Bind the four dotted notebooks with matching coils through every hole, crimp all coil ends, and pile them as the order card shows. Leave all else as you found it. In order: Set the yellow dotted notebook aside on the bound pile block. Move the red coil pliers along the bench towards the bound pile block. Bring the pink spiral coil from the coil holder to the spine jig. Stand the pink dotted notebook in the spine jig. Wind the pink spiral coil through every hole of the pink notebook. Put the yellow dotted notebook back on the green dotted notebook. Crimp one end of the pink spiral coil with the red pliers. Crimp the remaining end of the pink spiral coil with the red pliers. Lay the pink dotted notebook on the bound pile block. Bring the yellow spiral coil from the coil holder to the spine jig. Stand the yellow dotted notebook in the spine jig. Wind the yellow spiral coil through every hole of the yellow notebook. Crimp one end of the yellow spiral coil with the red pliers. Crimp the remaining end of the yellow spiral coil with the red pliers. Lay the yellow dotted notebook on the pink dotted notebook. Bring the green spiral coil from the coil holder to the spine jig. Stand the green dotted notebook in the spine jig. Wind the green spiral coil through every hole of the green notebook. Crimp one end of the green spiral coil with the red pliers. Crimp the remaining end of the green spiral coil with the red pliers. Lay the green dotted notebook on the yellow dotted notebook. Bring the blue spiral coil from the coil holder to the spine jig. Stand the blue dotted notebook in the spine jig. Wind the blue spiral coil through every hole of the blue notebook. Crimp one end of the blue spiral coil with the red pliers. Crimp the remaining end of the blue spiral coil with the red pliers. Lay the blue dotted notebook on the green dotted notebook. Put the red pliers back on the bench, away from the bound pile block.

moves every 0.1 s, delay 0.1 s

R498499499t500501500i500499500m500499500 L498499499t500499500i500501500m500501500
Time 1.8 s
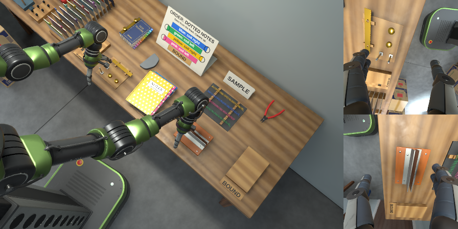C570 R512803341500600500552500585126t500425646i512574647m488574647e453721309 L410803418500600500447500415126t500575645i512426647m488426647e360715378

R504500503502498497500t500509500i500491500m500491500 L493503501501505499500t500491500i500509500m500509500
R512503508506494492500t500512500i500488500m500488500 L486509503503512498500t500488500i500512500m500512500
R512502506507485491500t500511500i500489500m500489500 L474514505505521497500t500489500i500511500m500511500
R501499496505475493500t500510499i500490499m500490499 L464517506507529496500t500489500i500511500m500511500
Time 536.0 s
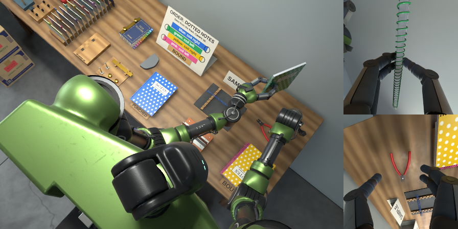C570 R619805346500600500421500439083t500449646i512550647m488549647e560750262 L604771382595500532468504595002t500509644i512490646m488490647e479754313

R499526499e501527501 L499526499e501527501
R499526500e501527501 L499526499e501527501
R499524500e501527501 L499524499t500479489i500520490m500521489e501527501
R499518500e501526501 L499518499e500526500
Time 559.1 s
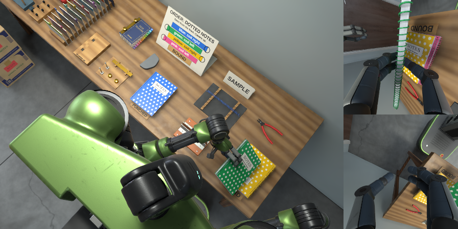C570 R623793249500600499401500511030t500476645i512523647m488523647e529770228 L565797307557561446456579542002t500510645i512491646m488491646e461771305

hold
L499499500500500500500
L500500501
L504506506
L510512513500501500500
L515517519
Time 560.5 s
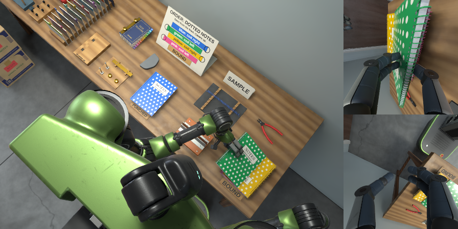C570 R622793249500600499401500511030t500476645i512523647m488523647e529770228 L570814320556561445456579543003t500512647i512493645m488492646e467770308

Lt500499499i500498501m500498501
L498505500501500501500t500500499i500497501m500497501
L499501499t500501499i500497500m500497500
Lt500502499i500497500m500496500
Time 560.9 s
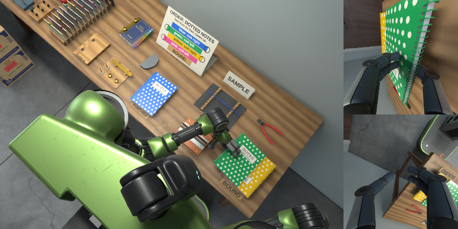C570 R622793249500600499401500511030t500476645i512523647m488523647e529770228 L568818321557561444456579542009t500515647i512489646m488489647e466770308

Lt500506499i500492500m500492500
R499499499 Lt500506499i500491501m500491500
Lt500505499i500494501m500495500
Lt500503499i500498500
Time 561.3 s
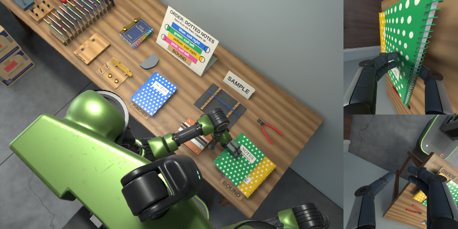C570 R623793249500600499401500511030t500476645i512523647m488523647e529770228 L569818321556562445456579543023t500521646i512482646m488481646e467770308

Lm500501500
hold
L499499500t500499500
Lt500498500
hold
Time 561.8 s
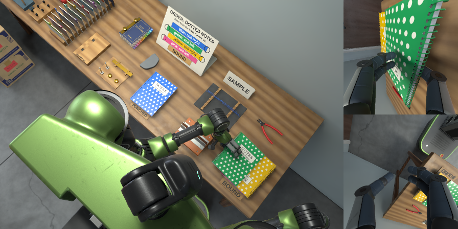C570 R623793249500600499401500511030t500476645i512523647m488523647e529770228 L569818321556562445456579543025t500523645i512481646m488481646e467770308

Lt500498500
Lt500498500
L499500499501500501500t500500501i500498500m500498500
L500501499504500503500t500501500
L501501498506500506500t500504500i500495500m500495500
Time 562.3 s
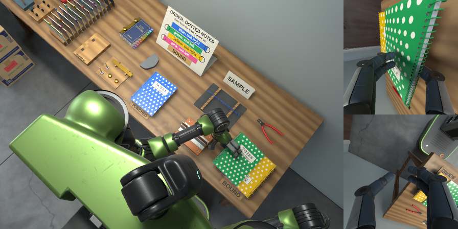C570 R623793249500600499401500511030t500476645i512523647m488523647e529770228 L569818321556563446455578544025t500522646i512480646m488480646e467770308

L502501497509500508500t500504499
L503502496510500510500t500507500i500494500m500494500
L503503495511500511500t500507500
L503503495511500511500t500509500i500494500m500494500
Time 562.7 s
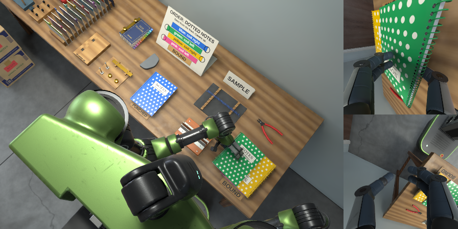C570 R623793249500600499401500511030t500476645i512523647m488523647e529770228 L569820320548574453447567552037t500529645i512474646m488474646e470770308

L504503495511500511500t500507500
L503504495511500511500t500508499i500494500m500494500
L504505495511500511500t500505500
L500504499509500509500
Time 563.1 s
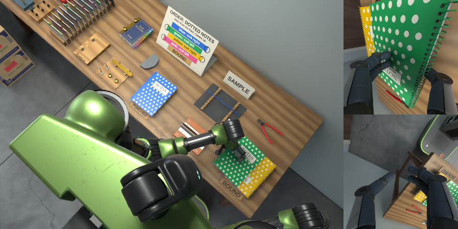C570 R623793249500600499401500511030t500476645i512523647m488523647e529770228 L571821319538585463439553559053t500538645i512468646m488468647e476768308

L494502505
L487502512t500498500
L484501516t500496500i500502500
L483499517t500495500
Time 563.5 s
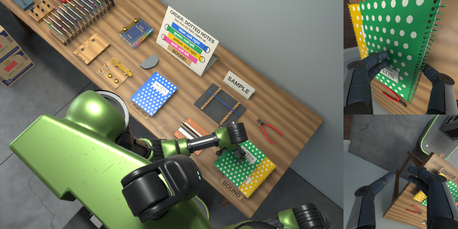C570 R623793249500600499401500511030t500476645i512523647m488523647e529770228 L568822322534588467437548561055t500539645i512466646m488466647e476769308

L483498516t500496500
L485495513
L490489508
L495486504t500499500
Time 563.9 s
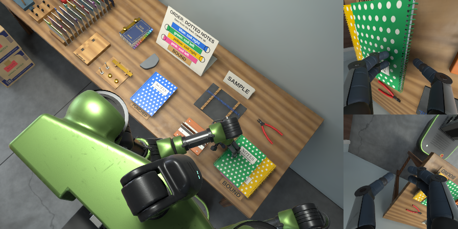C570 R623793249500600499401500511030t500476645i512523647m488523647e529770228 L563821326534588467437548562051t500535645i512467646m488467647e473769308

hold
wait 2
L499499500
hold
hold
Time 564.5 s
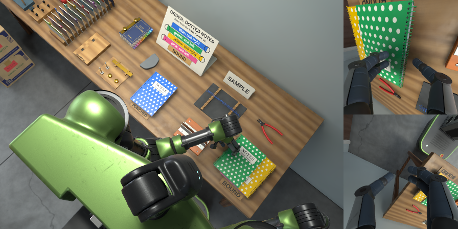C570 R623793249500600499401500511030t500476645i512523647m488523647e529770228 L563818327534588467437547562051t500534645i512467646m488467647e473769308

hold
L503499496
L507499492501500501500
L510499489
L511499488
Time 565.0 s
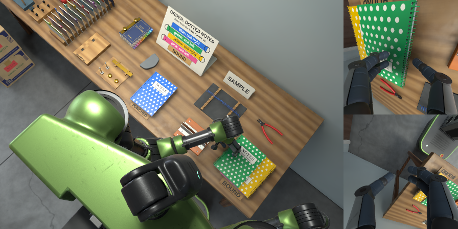C570 R623793249500600499401500511030t500476645i512523647m488523647e529770228 L565818325533589468437547562051t500534645i512467646m488467647e475769308

L511499487
L512498487
L512498487
L512498487
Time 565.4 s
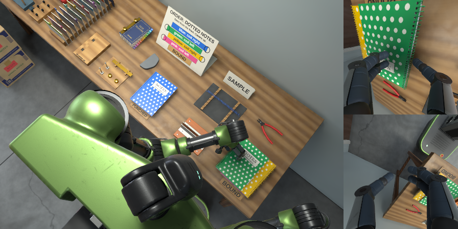C570 R623793249500600499401500511030t500476645i512523647m488523647e529770228 L569818321533589468437546562051t500534645i512467646m488467647e478768308

L511498487
L511498488
L507499492
hold
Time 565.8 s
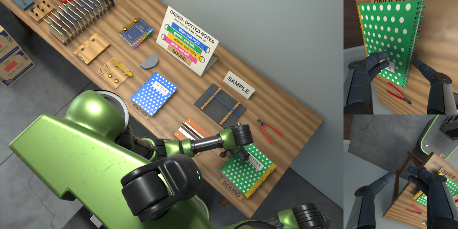C570 R623793249500600499401500511030t500476645i512523647m488523647e529770228 L573818317533589468437546562051t500534645i512467646m488467647e481767308

hold
hold
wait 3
R499497500 L499497499
R499491500e500491500 L499491499e500491500
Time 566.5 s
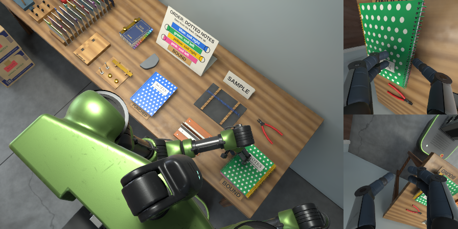C570 R623793249500600499401500511030t500476645i512523647m488523647e529770228 L573818317533589468437546562051t500534645i512467646m488467647e481767308

R499481500e500482500 L499481499e500482500
R499472499e500474500 L499472500e500474500
R498468499e501472500 L499468500e501472500
R498468499e501473500 L499468500e501472500
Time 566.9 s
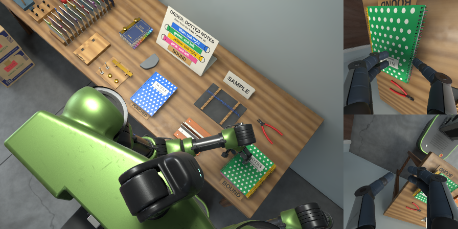C570 R623785249500600499401500511030t500476645i512523647m488523647e529763228 L573810316533589468437546562051t500534645i512467646m488467647e481760308

R498473500e500473500 L499473500e500473500
R499481500e498476499 L499481500e500477500
hold
hold
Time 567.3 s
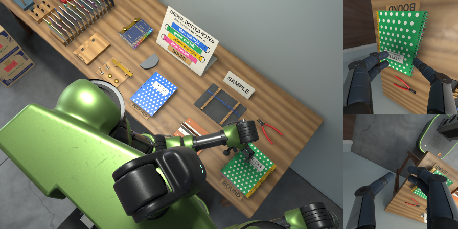C570 R623778249500600499401500511030t500476645i512523647m488523647e529755228 L574803317533589468437546562051t500534645i512467646m488467647e482752308

hold
hold
R494502513501497499500t500504500i500496500m500496500 L488500509501500501500t500496500i500504500m500504500
R488507528501494499500t500505500i500495500m500495500 L476500518503500503500t500493500i500507500m500507500
R481512544501491498500i500495500m500495500 L462501530505499506500t500494499i500505499m500505499
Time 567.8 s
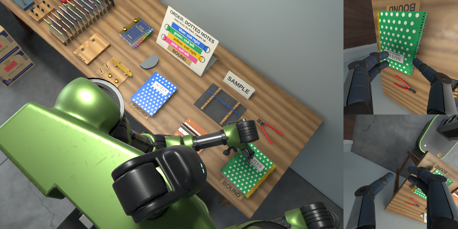C570 R622779251500600500400500510027t500477645i512522647m488521647e528755227 L572803318533589468436546562047t500533645i512468646m488468647e480753308

R477514554501488498500t500501500i500499500m500499500 L454502537507499508500t500498500i500502500m500503500
R475515560501487497500t500501500i500499500m500499500 L449502541508498508500t500496500i500504500m500505500
R475516562502486497500i500499500m500499500 L448503542508498509500
R475517563502486497500 L448503542508498509500t500496500i500504500
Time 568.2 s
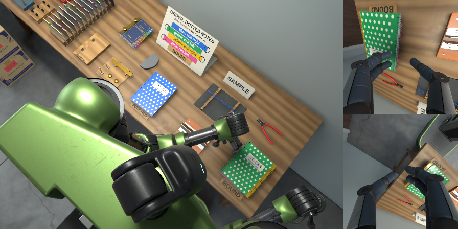C570 R615783269503600500400503496021t500480645i512519647m488518647e528754222 L557804330525594475432535564037t500527645i512473646m488474646e471754308

R475517562502486498500 L449503543508499509500t500494499i500504499m500504499
R476517562502486498500 L449503543508499509500t500486496i500510498m500510497
R476517562502487498500t500501500 L448503542508498509500t500498500i500502500m500502500
R475517562502487498500 L448503542508498509500t500504501i500499501m500498501
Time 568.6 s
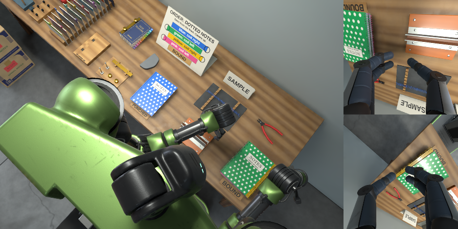C570 R607789290505600502402506480019t500481645i512518647m488517647e533755222 L540805345516597484428523566020t500518643i512480645m488481645e464755307

R475516562502486498500 L448503542508498509500
R475516562502486498500 L448503542509498509500t500504501
R475516562501486498500 L448503542509498509500
R475517562502486498500 L448503542509499509500
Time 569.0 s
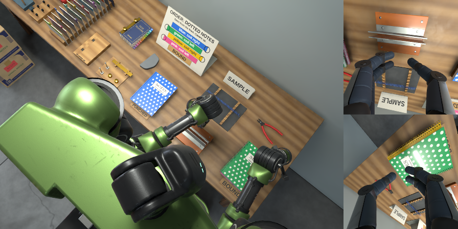C570 R599795311507600505407509465019t500482645i512518647m488517647e539756228 L522806359507600493425510565029t500524645i512478646m488478646e459756305

R475517561502486498500 L449503542508499509500
R476517561502486497500 L449503542508499509500
R476516561502487497500 L449503542508498509500
R476516561501487498500 L449503542509498509500
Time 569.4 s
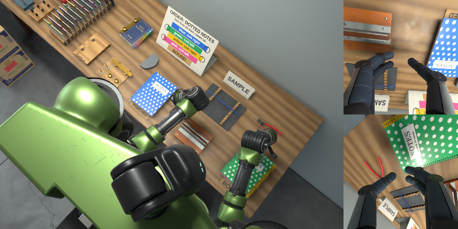C570 R591801332509599507414512451019t500482645i512518647m488517647e543755239 L505807374497600501424496564030t500524645i512478646m488477646e456756303

R476516561502487498500 L450503541509498509500
R476517562502486498500 L456503536508499508500
R476517561502486498500 L465502529506499506500
R476516561502486498500 L478501518504500504500
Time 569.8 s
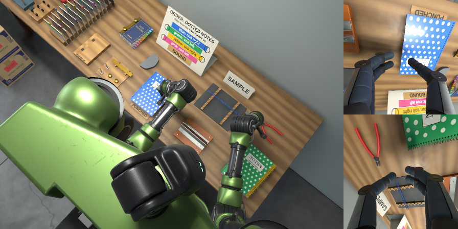C570 R583807353511599510422514439019t500482645i512518647m488517647e545753254 L489809387487599510423484562030t500524645i512477646m488477646e456756302

R477516559502486498500
R479514552502488498500
R483511542501490498500
R489506525501494499500
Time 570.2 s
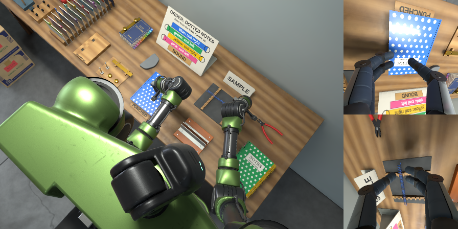C570 R575813372512599513433517428019t500482645i512518647m488517647e545748269 L484809391484598512424480562030t500524645i512477646m488477646e456756303

R495502512
hold
R500499499
hold
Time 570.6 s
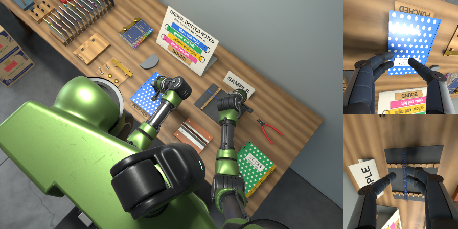C570 R573814377512598513436518425019t500482645i512518647m488517647e545746272 L484809391484598512424480562030t500524645i512477646m488477646e456756302

hold
hold
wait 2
L501499498
R501499498
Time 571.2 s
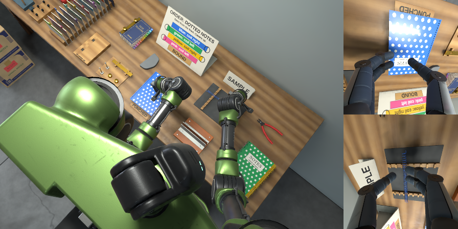C570 R573814377512598514436518425019t500482645i512518647m488517647e545746272 L485809391484598512424480562030t500524645i512477646m488477646e456756303

hold
hold
hold
R495507503
R490514507500501501500
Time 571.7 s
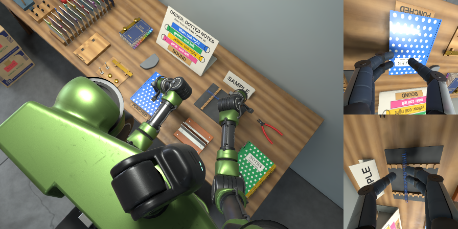C570 R574814377512598514436518425019t500482645i512518647m488517647e545746272 L485809390484598512424480562030t500524645i512477646m488477646e456756303

R485521511
R484522512501502501500
R486521511
R489518508
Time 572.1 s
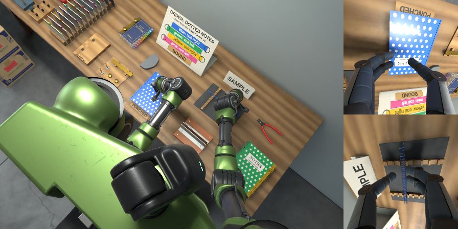C570 R569821381511598514435517426019t500482645i512518647m488517647e544743278 L485809391484598512424480562030t500524645i512477646m488477646e456756303

R493515504
R496513500500501501500
R499508499
hold
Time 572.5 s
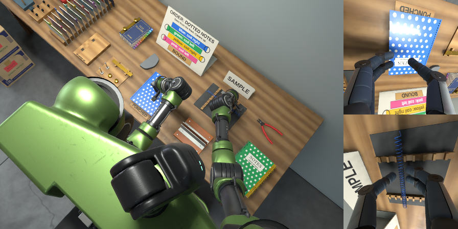C570 R567826383511598514434517427019t500482645i512518647m488517647e544740283 L485809391484598512424480562030t500524645i512477646m488477646e456756303

hold
R500499499t500504500i500496500m500496500
Ri500495500m500495500
Rt500505500i500495500m500495500
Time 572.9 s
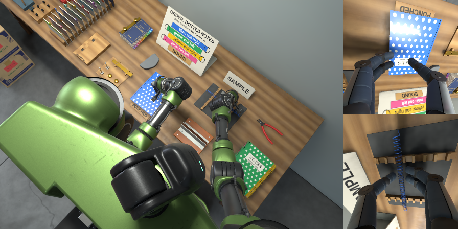C570 R567827383510599514434517427015t500483645i512516647m488516647e544740283 L485809391484598512424480562030t500524645i512477646m488477646e456756303

Rt500502499i500498499m500498499
Rt500507497i500495498m500494498
Rt500510496i500492497m500492497
Rt500510496m500492497
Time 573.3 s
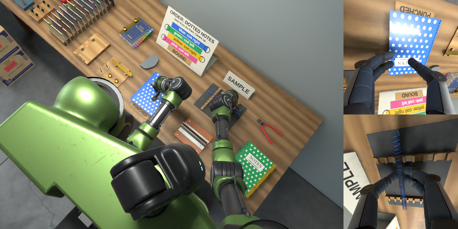C570 R567827383510599514434517427009t500487644i512513646m488513646e544740283 L485809391484598512424480562030t500524645i512477646m488477646e456756303

Ri500492497m500491497
hold
hold
R500491499m500492497
R500483498
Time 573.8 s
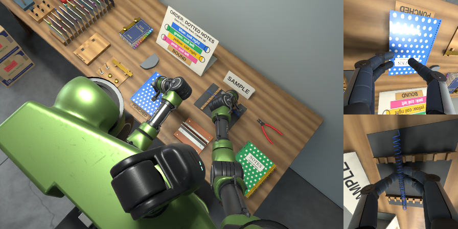C570 R567826383510599514434517427007t500488644i512512646m488512646e544740283 L485809391484598512424480562030t500524645i512477646m488477646e456756303

R501474496t500508497i500493498
R502471491
R504465485
R505463478t500507497m500493497
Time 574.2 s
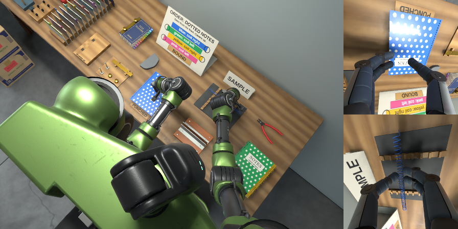C570 R567817381510599514434517427007t500487644i512512646m488512646e544744276 L485809391484598512424480562030t500524645i512477646m488477646e456756303

R506465477
R505472479
R503483486i500494498
R501491493
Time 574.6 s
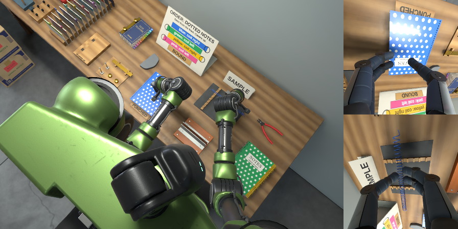C570 R569807374510599514434517427007t500487644i512512646m488512646e544748268 L485809390484598512424480562030t500524645i512477646m488477646e456756303

hold
Ri500494497
hold
hold
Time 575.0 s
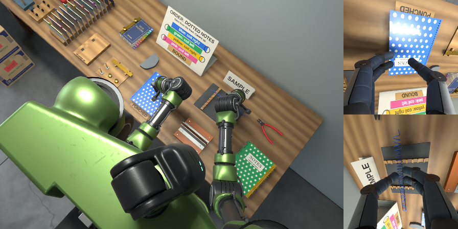C570 R569807374510599514434517427007t500487644i512512646m488512646e544748267 L485809391484598512424480562030t500524645i512477646m488477646e456756303

hold
Rt500509497i500493498m500492497 L505511496
L509523494501501500500
R500500499 L512532493
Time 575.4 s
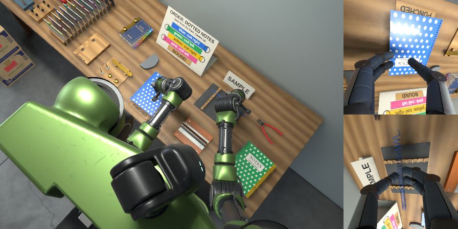C570 R569807374510599514434517427007t500487644i512512646m488512646e544748267 L486812390484598513424480562030t500524645i512477646m488477646e456756303

Ri500492497 L510532494
L503527499500501500500
Rt500507497i500493497m500493497 L494520504
L487512510
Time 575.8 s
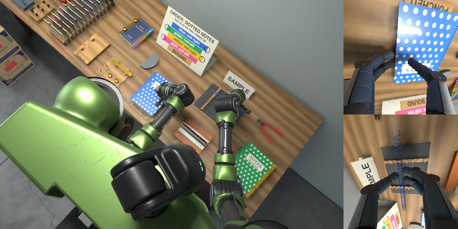C570 R569807374510599514434517427007t500487644i512512646m488512646e544748267 L488822389484598513425479563030t500524645i512477646m488477646e457756304

Ri500494498 L483505512
Rm500494498 L486501510
L492498505
L497488501499500499500
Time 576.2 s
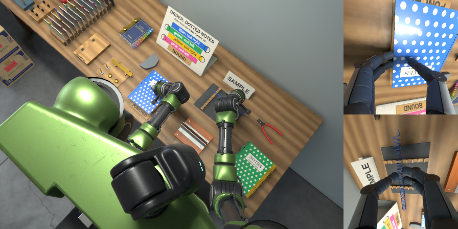C570 R569807374510599514434517427007t500487644i512512646m488512646e544748267 L483823393484598513425480563030t500524645i512477646m488477646e458756304

L497480501497500496500
L488479509490500488500
L477486518483500480500
L468492526478500473500
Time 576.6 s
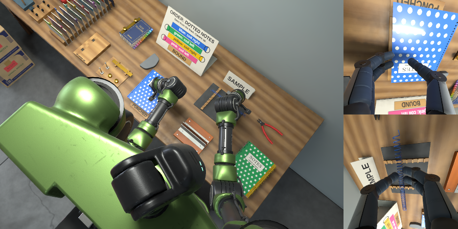C570 R569807374510599514434517427007t500487644i512512646m488512646e544748267 L480818395495600503423494564030t500524645i512477646m488477646e458756305

L463495531476500470500
L461496532475500469500
L461496533474500469500
L462496531474500469500
